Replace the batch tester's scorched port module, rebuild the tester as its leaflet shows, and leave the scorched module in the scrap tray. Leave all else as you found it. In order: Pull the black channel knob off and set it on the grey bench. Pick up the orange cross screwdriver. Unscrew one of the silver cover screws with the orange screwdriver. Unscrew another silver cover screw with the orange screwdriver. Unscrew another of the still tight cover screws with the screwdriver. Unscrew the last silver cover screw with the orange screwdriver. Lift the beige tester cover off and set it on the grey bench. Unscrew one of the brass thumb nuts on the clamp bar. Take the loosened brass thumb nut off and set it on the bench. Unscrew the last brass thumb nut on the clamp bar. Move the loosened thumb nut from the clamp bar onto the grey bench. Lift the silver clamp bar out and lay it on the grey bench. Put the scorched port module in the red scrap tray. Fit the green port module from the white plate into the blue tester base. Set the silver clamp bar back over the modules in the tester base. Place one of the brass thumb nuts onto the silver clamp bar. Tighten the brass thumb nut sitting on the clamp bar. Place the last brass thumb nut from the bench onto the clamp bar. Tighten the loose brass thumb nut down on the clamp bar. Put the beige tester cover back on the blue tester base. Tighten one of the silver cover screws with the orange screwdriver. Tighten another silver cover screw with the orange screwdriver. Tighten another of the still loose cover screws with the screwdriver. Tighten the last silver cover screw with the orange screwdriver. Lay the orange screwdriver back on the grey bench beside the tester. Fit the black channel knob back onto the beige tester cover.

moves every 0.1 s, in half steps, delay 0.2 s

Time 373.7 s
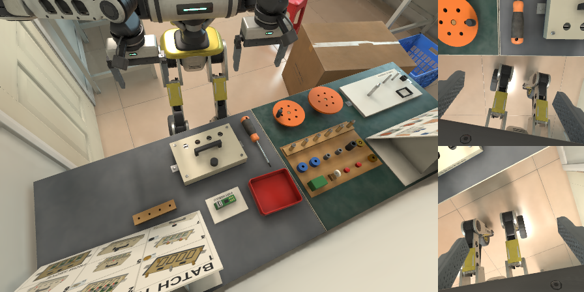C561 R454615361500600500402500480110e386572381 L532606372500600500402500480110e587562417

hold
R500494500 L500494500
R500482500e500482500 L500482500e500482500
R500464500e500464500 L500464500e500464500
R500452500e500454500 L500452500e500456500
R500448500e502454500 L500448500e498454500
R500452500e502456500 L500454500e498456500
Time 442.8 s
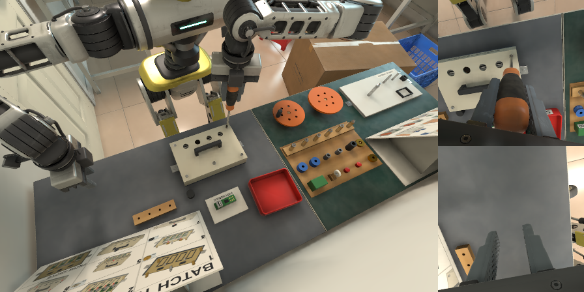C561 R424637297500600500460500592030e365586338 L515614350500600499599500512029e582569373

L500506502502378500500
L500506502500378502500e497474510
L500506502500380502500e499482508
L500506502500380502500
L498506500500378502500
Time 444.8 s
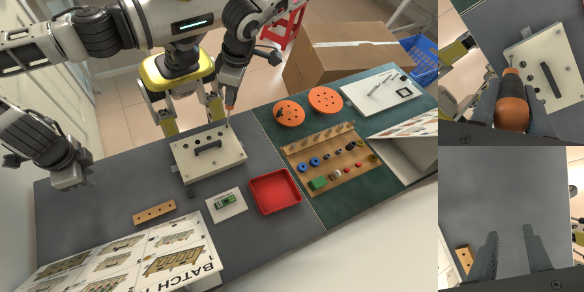C561 R424637297500600500460500592030e365586338 L514614350499600500473500404029e573537386

L500500502500614500500
L502500502500618500500e515534485
L502500500500618500500
L502498500500618498500
L500500500500618498500e509530485
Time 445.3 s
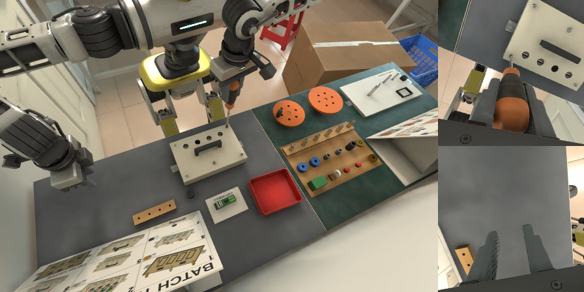C561 R424637297500600500460500592030e365586338 L514613350499600500413500451029e577545383

L500500500500620500500
L500500500502620500500
L502500500500618500500e507532486
L502500500500618500500
L500500500500618500500e505526490
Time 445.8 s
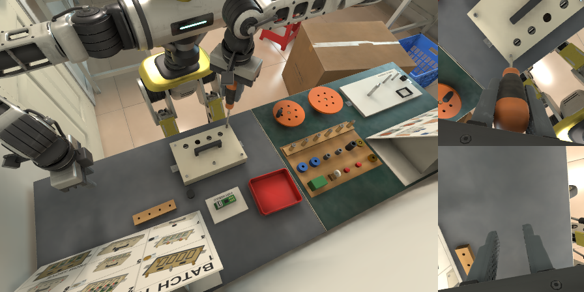C561 R424637297500600500460500592030e365586338 L514613350500600501418500557029e580554379

L500500498500620500500e500516494
L500500498500620500500
L500500500500618500500e501524490
L500500498500618500500
L500500498500620500500
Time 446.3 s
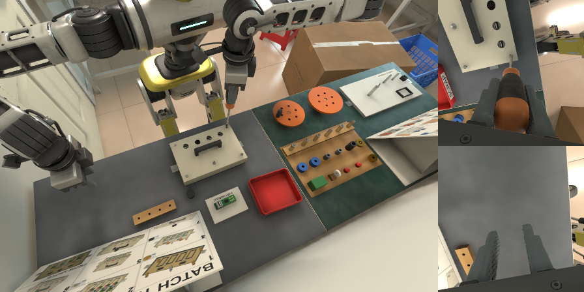C561 R424637297500600500460500592030e365586338 L515613350500600500516500599029e582561376

L500500500500620500500e501524492
L498500500500618500500
L498500500500618500500
L500500498500618500500e499524492
L500502500500610500500
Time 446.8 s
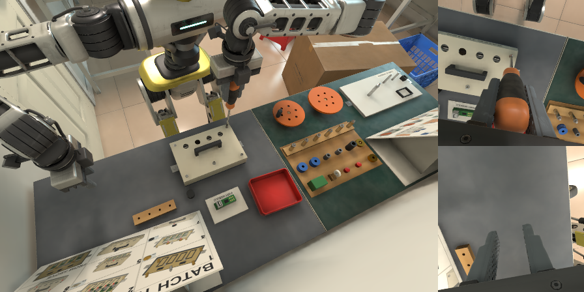C561 R424637297500600500460500592030e365586338 L514613350500600500596500529029e582568373

L498506500500570500500
L498512500500526500500
L500510500
hold
hold
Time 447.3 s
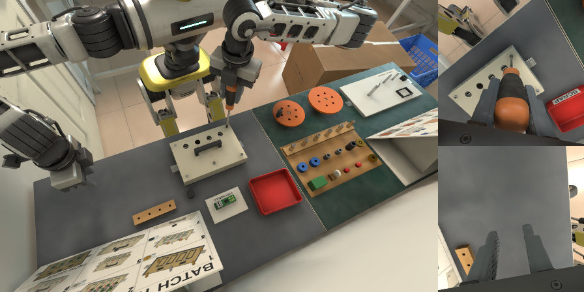C561 R424637297500600500460500592030e365586338 L514614350500600499590500455029e581574372

hold
L500506500500450500500
L502506500500400500500e503478508
L502506502500380500500
L502506502500380500500
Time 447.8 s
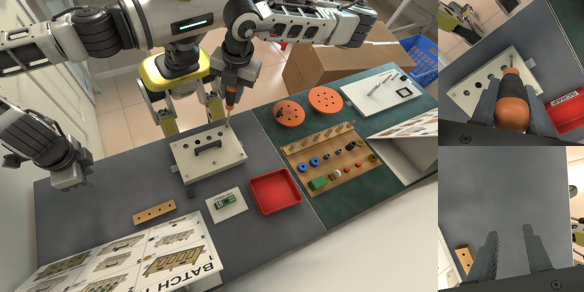C561 R424637297500600500460500592030e365586338 L514614350500600499595500468029e582573372

L502506502500380500500
L500506502502378500500e501476508
L500506502502378502500
L500506502500378502500e499470512
L500506502500378502500
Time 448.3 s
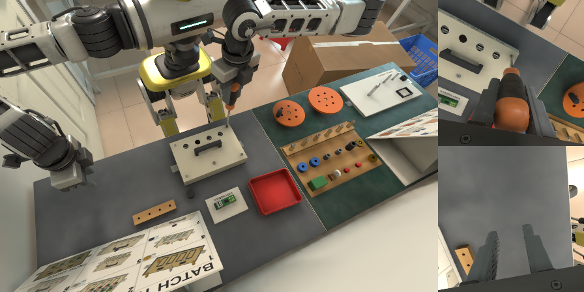C561 R424637297500600500460500592030e365586338 L515614350501600499571500571029e582566374

L498506502500378502500
L498506500500378500500
L498506500500380502500e495470512
L498506500500380502500
L498506500500378502500
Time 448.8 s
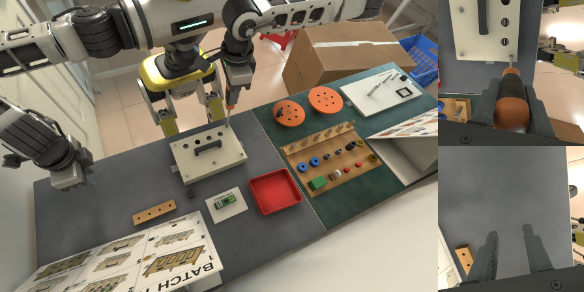C561 R424637297500600500460500592030e365586338 L515614350501600500467500594029e581559376

L498506500500378500500e491468511
L498506500498378500500
L498506500498378500500
L500506498500378502500e489466515
L500506498500378502500
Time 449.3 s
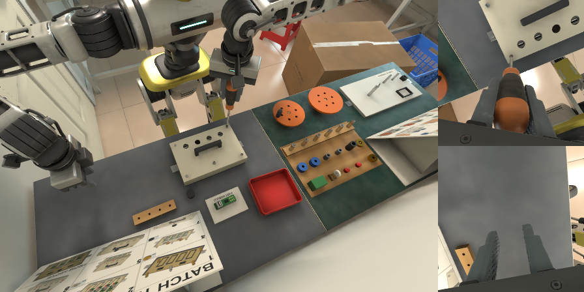C561 R424637297500600500460500592030e365586338 L514614350501600501401500512029e579550380

L498506498498378500500
L498506498498380498500e479462517
L500504498500388500500
L502498500500428500500
L502492500500480500500
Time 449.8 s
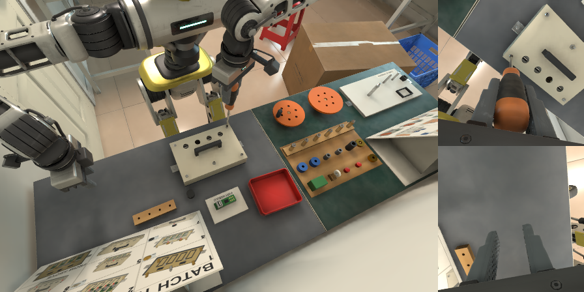C561 R424637297500600500460500592030e365586338 L514614350500600501446500416029e575541384

L500492500500542500500
L500496500500592500500e515524489
L500500500500614500500
L500500502500618500500
L502500502500618500500e517534485
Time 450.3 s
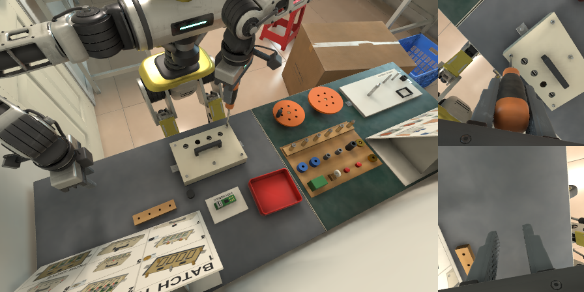C561 R424637297500600500460500592030e365586338 L514613350499600501442500418029e575541384

L502500500500618500500
L500500500500620500500
L500500500500620500500e509532487
L502500500500618500500
L502500500500618500500
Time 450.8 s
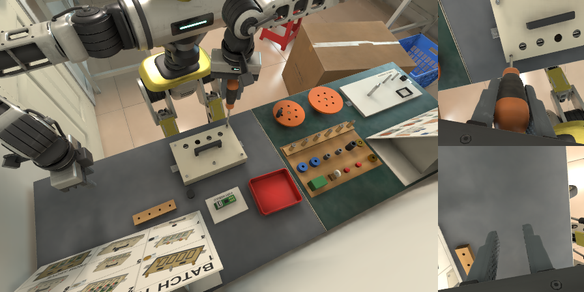C561 R424637297500600500460500592030e365586338 L514613350500600500401500516029e580551380

L502500498500620500500e505528488
L500500498500620500500
L500500500500618500500
L500500500500618498500
L500500498500618500500e501524490
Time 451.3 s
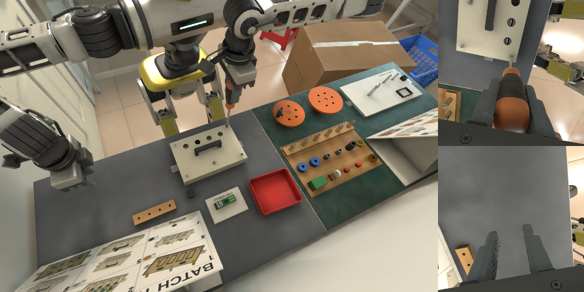C561 R424637297500600500460500592030e365585338 L515613350500600500472500596029e582559377

L500500498500618500500
L500500498500620500500
L498500500500620500500
L498500500500618500500e499524492
L500500500500618500500
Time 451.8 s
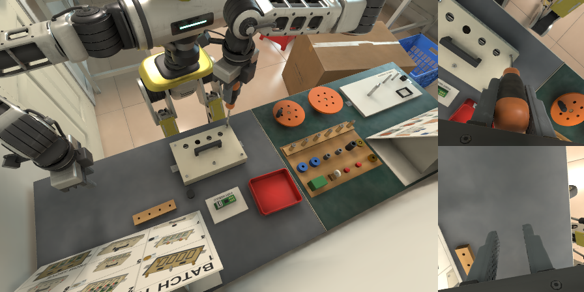C561 R424637297500600500460500592030e365585338 L515613350500600500574500568029e582567374

L500500500500620500500e500502500
L498500500500612500500e500492502
L498506500500568500500
L498512500500516500500
L500510500500454500500
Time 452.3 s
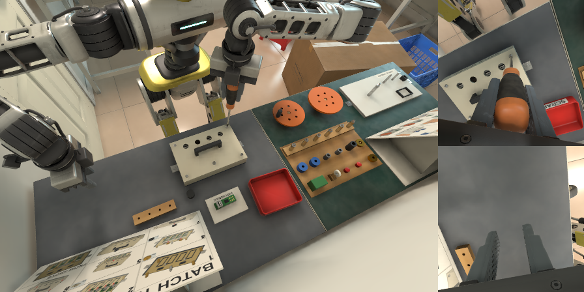C561 R424637297500600500460500592030e365586338 L514613350500600499594500465029e582571373

L502508500500406500500
L502506500500384500500e503474510
L502506502500380500500
L502506502500380500500
L502506502500380502500e503476512
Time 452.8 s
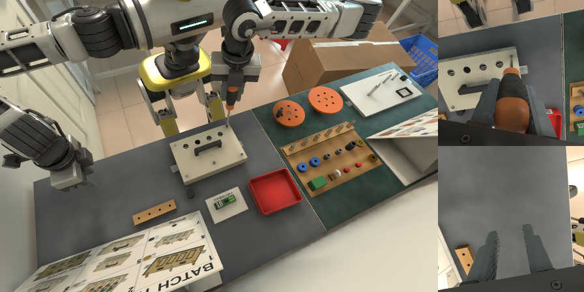C561 R424637297500600500460500592030e365586338 L514614350500600499599500512029e582568373

L502506502500378502500
L500506502500378500500
L498506500502380500500
L498506500502380502500
L500506502500378502500
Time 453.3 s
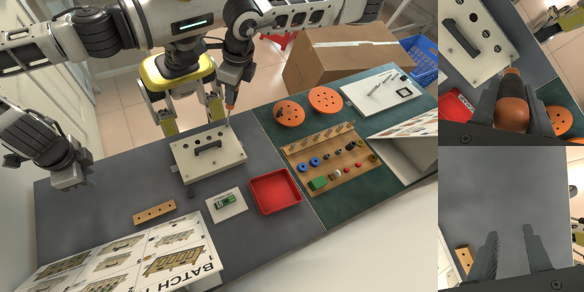C561 R424637297500600500460500592030e365586338 L515614350501600499533500594029e582561376

L498506502500378502500
L498506502500380500500
L498506500500380500500e491468511
L498506500500378502500
L498506500500378502500
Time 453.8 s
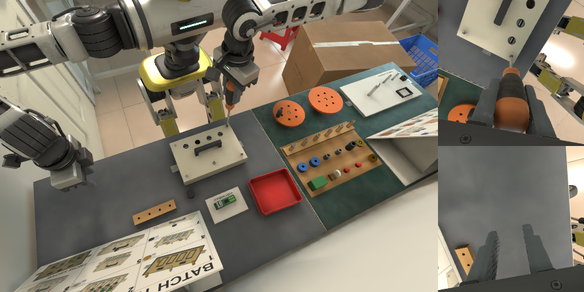C561 R424637297500600500460500592030e365586338 L515614350501600501430500571029e580555378

L498506500498380500500e487466513
L498506498500380500500
L500506498500378500500e485464515
L500506498498378500500
L500506500498380500500
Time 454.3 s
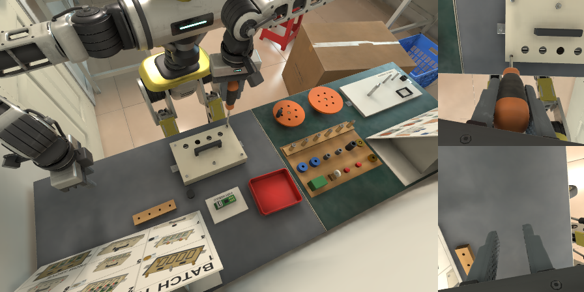C561 R424637297500600500460500592030e365586338 L514614350500600501405500468029e577546382

L500504498498388500500e477462518
L500498498500428500500
L500492500
hold
hold
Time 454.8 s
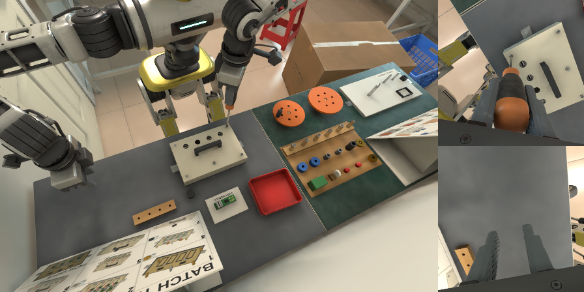C561 R424637297500600500460500592030e365586338 L514614350499600500473500404029e573537386

L500498500500498500500
hold
hold
L500500500500550500500
L500500500500600500500
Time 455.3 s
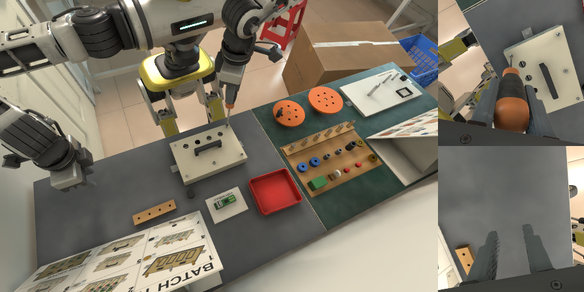C561 R424637297500600500460500592030e365586338 L514613350499600500475500403029e573536387

L502500500500618500500e519536483
L502500500500618500500
L500500502500618500500
L500500502500618500500e513534483
L502500500500618500500
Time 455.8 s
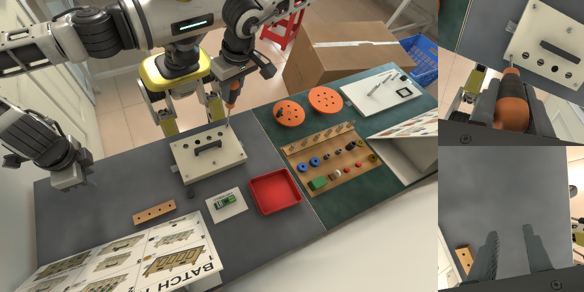C561 R424637297500600500460500592030e365586338 L514613350500600500413500451029e577544383

L502500500500620500500
L502500500500620500500e507530488
L500500500500618498500
L500500500500618500500
L500500498500618500500e505528488
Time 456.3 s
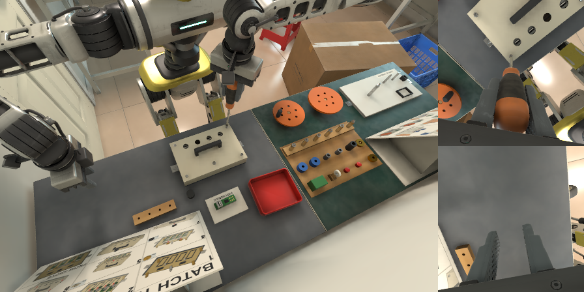C561 R424637297500600500460500592030e365586338 L515613350500600500418500557029e580553379

L502500498500618500500
L500500498500620500500
L500500500500620500500
L500500498500618500500e501524490
L498500500500618500500
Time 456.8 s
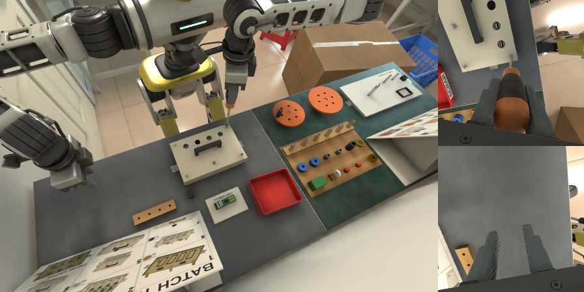C561 R424637297500600500460500592030e365586338 L515613350500600500515500599029e582562376

L498500498500620500500
L500500500500620500500e499524492
L500500500500618500500
L498500500500618500500e500512496
L498502500500612500500e502496502
